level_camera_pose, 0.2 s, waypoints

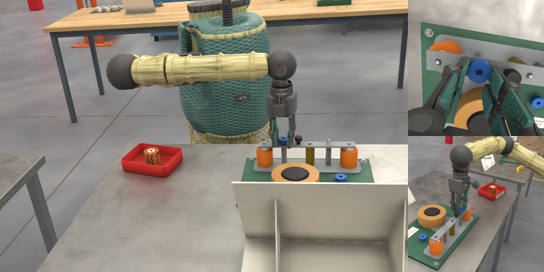R 172 653 1253, 0 100 0, 95 0 -32, 31. Camera 754, -4 44 90, 100 10 0
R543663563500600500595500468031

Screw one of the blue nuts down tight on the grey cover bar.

R541663565500600500553500415019
